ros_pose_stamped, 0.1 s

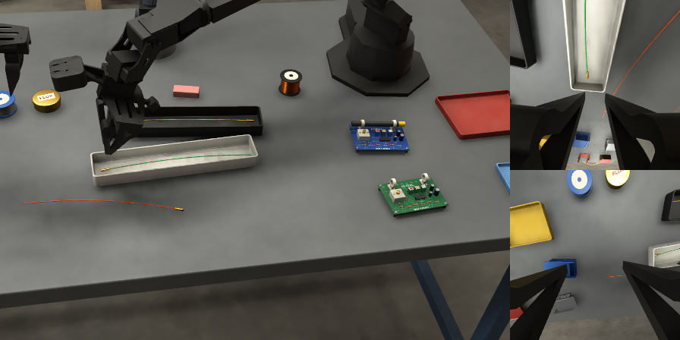R 358 -230 1004, 0 -2 -100, -5 100 -2, 66. L 393 -52 927, 8 -32 -94, 97 23 0, 24. Camera 1211 85 1657, -72 9 -69, 6 100 7
right_pose: {position: {x: 0.3577, y: -0.2302, z: 1.0038}, orientation: {x: 0.027, y: -1.000, z: 0.010, w: 0.002}}
right_gripper: {position: 0.0660}
left_pose: {position: {x: 0.3928, y: -0.0521, z: 0.9267}, orientation: {x: 0.611, y: 0.773, z: -0.103, w: 0.134}}
left_gripper: {position: 0.0236}

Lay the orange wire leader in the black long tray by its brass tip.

right_pose: {position: {x: 0.3576, y: -0.2300, z: 1.0038}, orientation: {x: 0.028, y: -1.000, z: 0.010, w: 0.002}}
left_pose: {position: {x: 0.4124, y: -0.0217, z: 0.9471}, orientation: {x: 0.664, y: 0.736, z: -0.083, w: 0.102}}
left_gripper: {position: 0.0296}
